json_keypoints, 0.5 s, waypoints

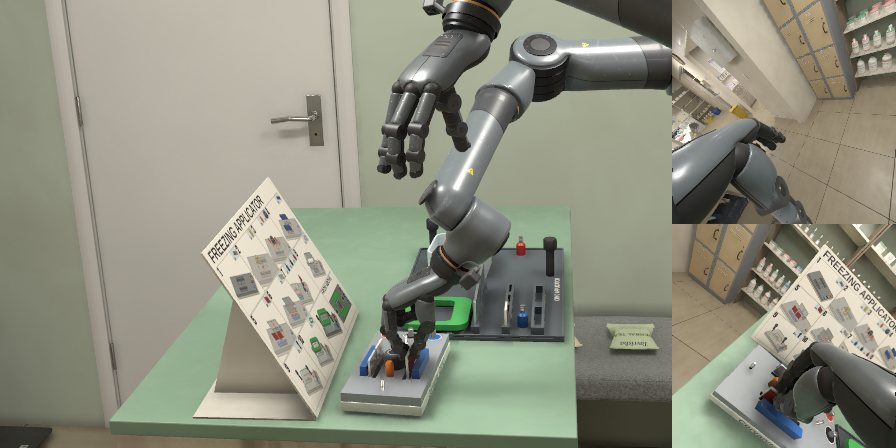R 621 8 77, 3 -6 -100, 97 -23 5, 0, tips 17 39 123, 24 55 125, 6 55 124, -14 43 56. L 602 337 462, 0 0 -100, -71 -70 0, 96, tips 17 13 122, 29 -106 123, 6 -107 125, -18 -107 121. Camera 682 1517 748, 2 -96 -29, -100 0 -7
{"right": {"points": [617.2, 14.6, 196.5, 611.4, 10.3, 76.3, 630.9, 5.6, 77.2], "thumb": [16.9, 38.7, 123.2], "index": [24.2, 54.9, 124.8], "middle": [5.6, 54.6, 124.5], "ring": [-13.6, 43.1, 56.3]}, "left": {"points": [601.9, 337.3, 582.2, 560.7, 296.1, 462.3, 643.0, 377.9, 462.1], "thumb": [16.9, 12.6, 122.0], "index": [29.1, -106.0, 123.5], "middle": [5.6, -106.9, 124.6], "ring": [-18.0, -107.0, 121.0]}}

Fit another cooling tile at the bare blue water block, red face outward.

{"right": {"points": [613.9, 7.2, 194.6, 609.5, 8.3, 74.3, 628.9, 3.6, 75.2], "thumb": [17.6, 48.0, 120.3], "index": [24.2, 50.4, 123.2], "middle": [5.6, 51.3, 122.6], "ring": [-13.4, 42.7, 56.6]}, "left": {"points": [602.2, 336.4, 582.4, 561.1, 295.2, 462.4, 643.2, 377.2, 462.3]}}
